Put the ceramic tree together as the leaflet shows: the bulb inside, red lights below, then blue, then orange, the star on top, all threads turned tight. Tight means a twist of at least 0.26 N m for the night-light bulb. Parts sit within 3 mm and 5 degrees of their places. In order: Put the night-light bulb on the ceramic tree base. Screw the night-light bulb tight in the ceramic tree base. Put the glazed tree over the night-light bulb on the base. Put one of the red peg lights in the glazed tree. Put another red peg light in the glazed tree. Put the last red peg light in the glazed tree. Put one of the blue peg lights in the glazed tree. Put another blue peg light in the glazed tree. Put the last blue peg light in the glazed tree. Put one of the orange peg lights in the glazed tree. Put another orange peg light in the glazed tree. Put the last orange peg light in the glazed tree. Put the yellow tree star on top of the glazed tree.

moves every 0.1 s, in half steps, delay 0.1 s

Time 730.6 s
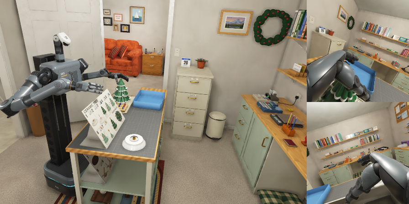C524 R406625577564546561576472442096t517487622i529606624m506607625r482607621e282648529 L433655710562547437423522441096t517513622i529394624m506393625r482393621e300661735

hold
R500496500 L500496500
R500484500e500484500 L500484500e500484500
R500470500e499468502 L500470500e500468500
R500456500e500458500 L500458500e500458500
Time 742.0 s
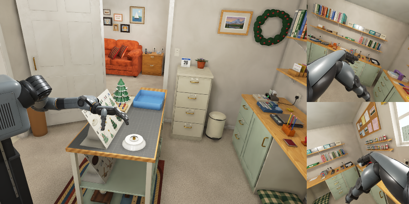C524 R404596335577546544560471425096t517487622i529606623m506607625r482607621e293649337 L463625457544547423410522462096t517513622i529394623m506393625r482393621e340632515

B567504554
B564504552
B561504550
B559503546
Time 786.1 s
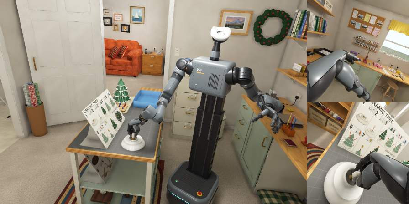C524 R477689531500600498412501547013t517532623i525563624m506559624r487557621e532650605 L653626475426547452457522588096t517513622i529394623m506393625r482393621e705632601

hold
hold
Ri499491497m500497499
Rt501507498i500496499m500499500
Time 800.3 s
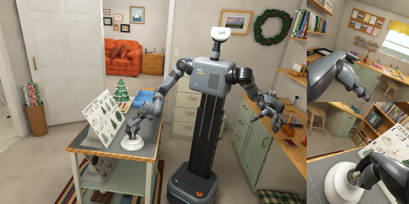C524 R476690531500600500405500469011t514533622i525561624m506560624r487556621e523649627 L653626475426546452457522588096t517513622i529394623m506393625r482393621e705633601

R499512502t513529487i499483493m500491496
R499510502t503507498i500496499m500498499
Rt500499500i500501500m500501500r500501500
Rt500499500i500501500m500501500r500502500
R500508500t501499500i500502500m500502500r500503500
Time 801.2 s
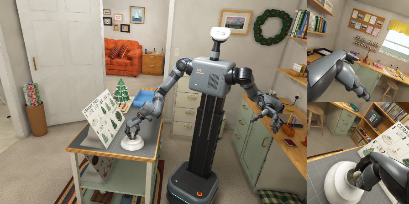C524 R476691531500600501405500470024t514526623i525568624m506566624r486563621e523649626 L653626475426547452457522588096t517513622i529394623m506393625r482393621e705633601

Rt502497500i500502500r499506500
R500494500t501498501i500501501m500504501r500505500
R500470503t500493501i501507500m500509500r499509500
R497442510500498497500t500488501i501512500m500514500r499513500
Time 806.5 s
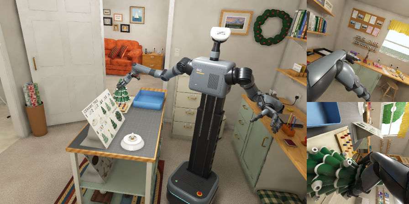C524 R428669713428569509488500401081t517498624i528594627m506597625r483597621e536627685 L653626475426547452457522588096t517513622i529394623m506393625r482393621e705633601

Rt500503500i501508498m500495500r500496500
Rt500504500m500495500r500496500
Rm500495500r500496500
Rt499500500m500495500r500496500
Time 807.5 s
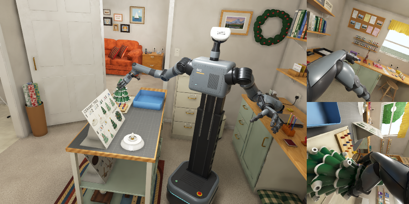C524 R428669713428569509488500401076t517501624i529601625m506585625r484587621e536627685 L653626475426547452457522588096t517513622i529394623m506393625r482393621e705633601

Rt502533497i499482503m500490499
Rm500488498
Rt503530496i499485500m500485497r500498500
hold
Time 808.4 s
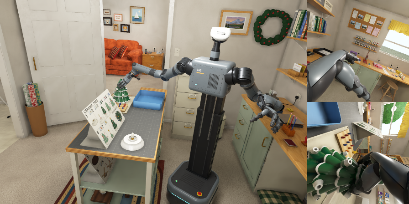C524 R428669713428569509487500401066t516507624i528594626m506585624r484587621e536627685 L653626475426547452457522588096t517513622i529394623m506393625r482393621e705633601

hold
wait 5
R501476498
R501448498
R501418496499498502500
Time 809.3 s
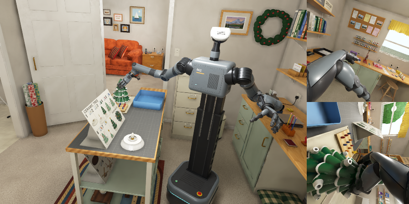C524 R428668713428569509487500401066t517508624i528595626m506585625r484587621e537627685 L653626475426547452457522588096t517513622i529394623m506393625r482393621e705633601

R505396489
R510388475499494502500
R514394460500490500500
R514400446500486500500
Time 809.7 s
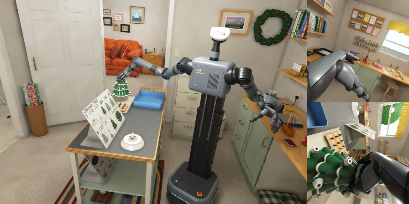C524 R429648711428569507490500401066t518508624i528595626m506585625r484587621e539624689 L653625475426547452457522588096t517513622i529394623m506393625r482393621e705633601

R515406437500482500500
R519412432500480500500
R521416429499482502500
R523424423499482502500
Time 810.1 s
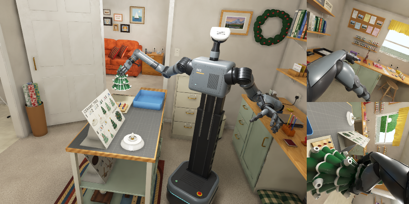C524 R432629698428569499502500400066t518508624i528595626m506585625r484587621e541621691 L653625475426547452457522588096t517513622i529394623m506393625r482393621e705633601

R525432414500482500500
R525444407500484500500e503498502
R525456403498488499500e507504500
R529470398497488500500e508512496
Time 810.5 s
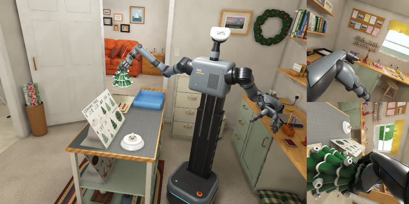C524 R437615680428569491514501401066t518508624i528595626m506585625r484587621e541620692 L653626475426547452457522588096t517513622i529394623m506393625r482393621e705633601

R531482394499490502500e509518494
R531492394500492500500e507518493
R530494393498492499500e503516492
R530494393498492499500e500512493
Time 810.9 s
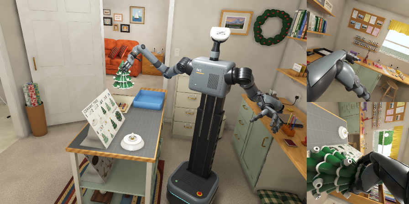C524 R443611657429569486520501402066t518508624i528595626m506585625r484587621e543623691 L653626475426547452457522588096t517513622i529394623m506393625r482393621e705633601

R529494395499492502500e497508493
R530494396499492502500
R531494394500492500500t500529496i499484501
R531494394500492500500
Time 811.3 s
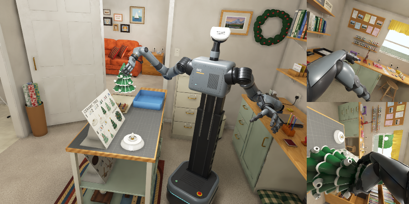C524 R449610634430569482526501403066t518508624i528595626m506585625r484587621e542625689 L653626475426547452457522588096t517513622i529394623m506393625r482393621e705632601

R530494393499492502500
R530494393499492502500
R530494393498492499500
R531494394498492499500
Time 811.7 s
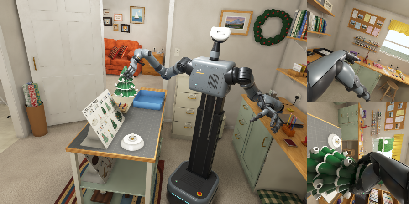C524 R455610611431569478531501405066t517508624i528594626m506586625r484587621e537624687 L653626475426547452457522588096t517513622i529394623m506393625r482393621e705632601

R531494394499492502500
R531494394499492502500e452470485
R530494393499492502500
R530500393499492502500
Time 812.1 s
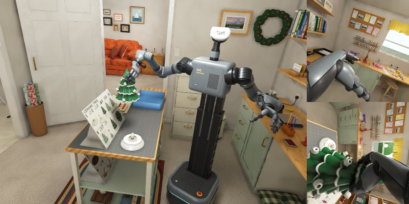C524 R461610588432569474536501407066t517508624i528594626m506586625r484587621e527619684 L653626475426547452457522588096t517513622i529394623m506393625r482393621e705633601

R529506398499490502500
R528518399499488502500
R525530403499486502500
R524544409497484500500
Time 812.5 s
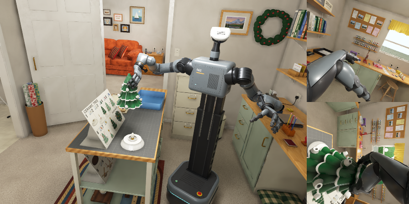C524 R468612565434569470542501409066t517508624i528594626m506586625r484587621e515611678 L653626475426547452457522588096t517513622i529394623m506393625r482393621e705633601

R525556414498480499500
R522564422500480500500
R520570424499480502500
R518572430497480500500
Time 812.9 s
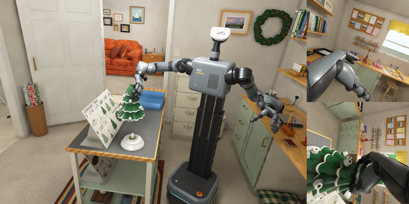C524 R473624546439570462554501416066t516508624i528594626m506586625r484587621e507606669 L653626475426547452457522588096t517513622i529394623m506393625r482393621e705633601

R518572437497480500500e485540450
R513562455499486502500
R507548476499492502500
R503524492
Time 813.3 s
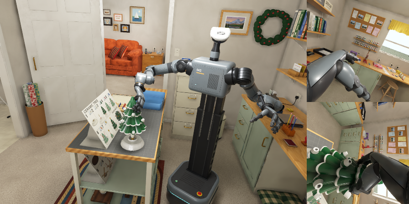C524 R476640532444569454564501423066t516508624i528594626m506586625r484587621e503613659 L653626475426547452457522588096t517513622i529394623m506393625r482393621e705633601

R503506500
hold
hold
hold
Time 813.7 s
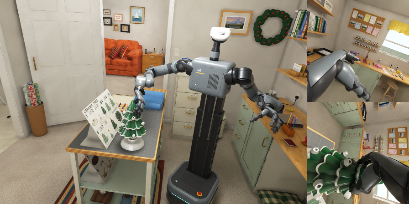C524 R476644531445569453565501424066t516508624i528594626m506586625r484587621e503615658 L653626475426547452457522588096t517513622i529394623m506393625r482393621e705633601

hold
R502494501
R502492501
hold
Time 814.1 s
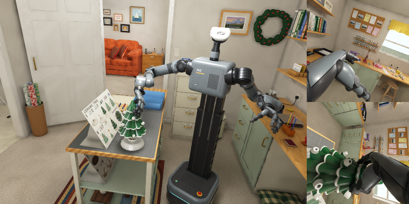C524 R476644531445569453565501424066t516508624i528594626m506586625r484587621e503615658 L653626475426547452457522588096t517513622i529394623m506393625r482393621e705633601

hold
hold
R503510502503500500500t502528496i499484501
R505524503504500501500
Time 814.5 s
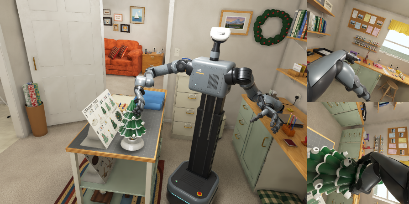C524 R476643531445569453565501424066t516508624i528594626m506586625r484587621e503615658 L653626475426547452457522588096t517513622i529394623m506393625r482393621e705633601

R505534503
R505538503
R505540503
R503538502
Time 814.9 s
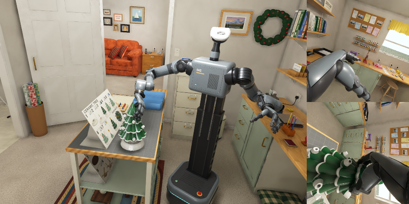C524 R477652532444570455565502424066t517508624i528594626m506586625r484587621e504617658 L653626475426547452457522588096t517513622i529394623m506393625r482393621e705633601

R502528501
R503516502
R503512502
R502510501
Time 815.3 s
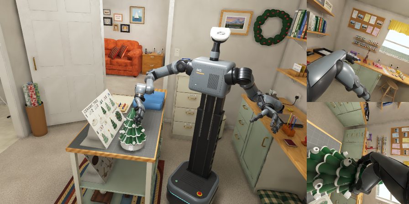C524 R477658532445570455565502424066t517508624i528594626m506586625r484587621e506620657 L653626475426547452457522588096t517513622i529394623m506393625r482393621e705633601

R502508501
R502504501
R502502501
R503504500
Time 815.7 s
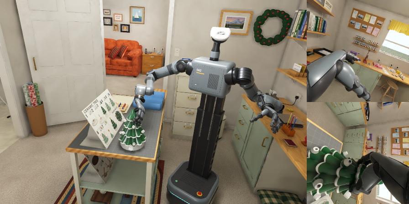C524 R477660532444570455565502424066t517508624i528594626m506585625r484587621e506621657 L653626475426547452457522588096t517513622i529394623m506393625r482393621e705633601

R503504500
hold
hold
R500498500500500500500
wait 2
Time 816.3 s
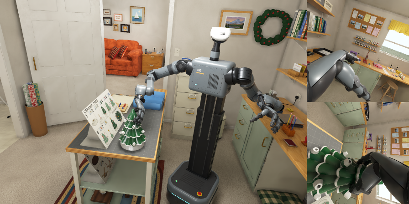C524 R477660532444570454565502424066t516507624i528594626m506585624r484587621e506622658 L653626475426547452457522588096t517513622i529394623m506393625r482393621e705633601

hold
R502496501
hold
hold
hold
R502496501
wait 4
R500500500t501516499i500492501m500492499
R501504498t500501500i500499500m500499500
R501504498503500500500t500499500i500501500m500501500r500501500
Rt500499500i500502500m500502500r500502500
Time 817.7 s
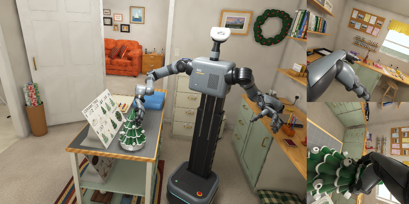C524 R477660532444569454565502424067t517506624i528594626m506585625r484587621e506622658 L653626475426547452457522588096t517513622i529394623m506393625r482393621e705633601

Rt500499500i500502500m500502500r500503500
Rt500499500i500502500m500503500r500504500
Rt500490500i501507499m500511500r499509500
Rt501484498i501507498m500516500r499514500
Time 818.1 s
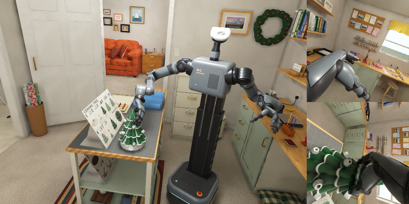C524 R477660532444570455565503424073t517503624i528597626m506588625r484590621e506621657 L653626475426547452457522588096t517513622i529394623m506393625r482393621e705633601

Rt501484498i501506499m500516500r499514500
Rt500492498
hold
Ri500501500
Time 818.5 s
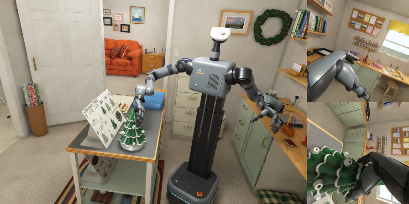C524 R477661532445570455565503424096t517487622i529605624m506606625r482606622e506621657 L653626475426547452457522588096t517513622i529394623m506393625r482393621e705633601

hold
hold
hold
hold
hold
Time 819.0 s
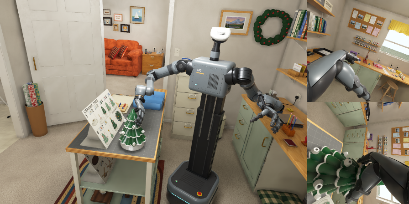C524 R477660532445570455565503424096t517486621i529606623m506607625r482607622e506621657 L653626475426547452457522588096t517513622i529394623m506393625r482393621e705633601

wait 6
R500498500
hold
hold
R507492505
R518478513
R530460524
R538444532
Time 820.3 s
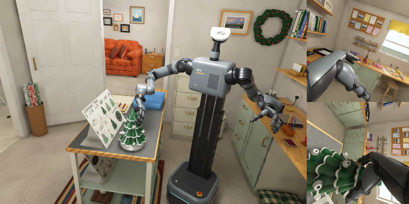C524 R479658533445570455565503424096t517486621i529606623m506607625r482607622e506620659 L653626475426547452457522588096t517513622i529394623m506393625r482393621e705633601

R542436535
R539434531
R528446523
R513474509
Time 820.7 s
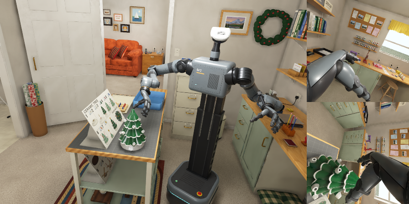C524 R487645540444570455565503424096t517486621i529606623m506607625r482607622e507613667 L653626475426546452457522588096t517513622i529394623m506393625r482393621e705633601

hold
hold
hold
hold
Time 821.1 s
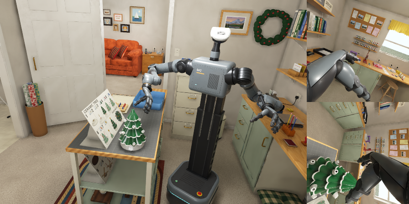C524 R489642541445570455565503424096t517486621i529606623m506607625r482607622e508611668 L653626475426547452457522588096t517513622i529394623m506393625r482393621e705633601

hold
hold
R500500500
Rm500490501r500495500
Rm500464492r502474498
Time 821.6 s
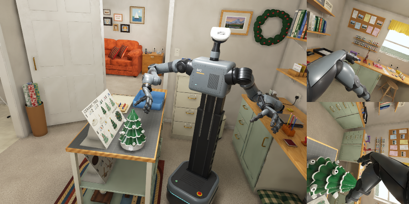C524 R489642541445570455565503424096t517486621i529606623m506606625r482606622e508611668 L653626475426547452457522588096t517513622i529394623m506393625r482393621e705633601

Ri500499500m500445470r505443479
Rm500453456r504443454
Rm500476465r502466450
hold
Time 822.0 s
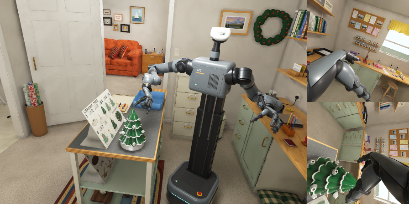C524 R489642541445570455565503424073t517486621i529605623m506547589r487543588e508611668 L653626475426547452457522588096t517513622i529394623m506393625r482393621e705633601

Rm500498493
Rm500500495r500500497
Rm500500496
hold
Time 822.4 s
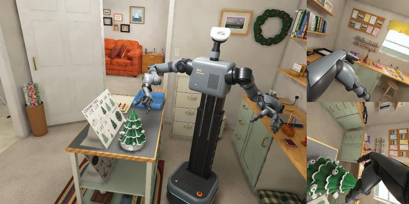C524 R489642541445570455565503424071t517487621i529605623m506544576r487540567e508611668 L653626475426547452457522588096t517513622i529394623m506393625r482393621e705633601

R499500502t500505502i500497501
R492502521498510499500t500514502i499488501
R482506549497522498500t500518502i498484502
R473510579496538495500i499486500e565540557
R462512601495550494500t500510500i499488500e589556564
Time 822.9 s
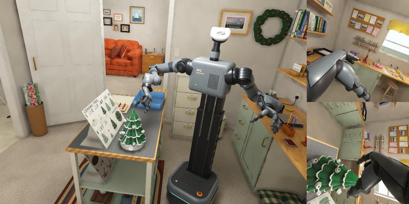C524 R487643546442570459559501419053t517499624i528594625m506544575r487540567e511612672 L653626475426547452457522588096t517513622i529394623m506393625r482393621e705633601

R457516615495558494500t500511500i499489500e605558560
R454520619495560494500t500513500i499488500e612554550
R452522618495562494500t500510500i499489500
R451526620496564495500t500507500i500495500
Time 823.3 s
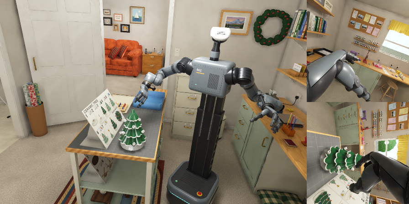C524 R478646570434572480524494403031t517514624i526578625m506544575r487540567e532623685 L653625475426547452457522588096t517513622i529394623m506393625r482393621e705633601

R454530619497564498500t500497500i500498500
R454534619497564498500t500507499i499488498m500500498r500501498
R453536617496564499500t500502500i500498500m500500499r500500499
R452540615496564499500t500509499i499493499
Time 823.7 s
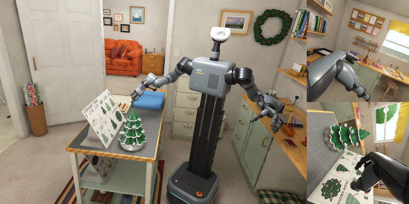C524 R468652596434575508478490403022t517518624i526570625m506544575r487540567e554633687 L653626475426547452457522588096t517513622i529394623m506393625r482393621e705633601

R451544613497564500500t500499500i501505501m500500501r500500501
R451546613498562503500t500499500
R452552611498562506500
R454554609500560507500
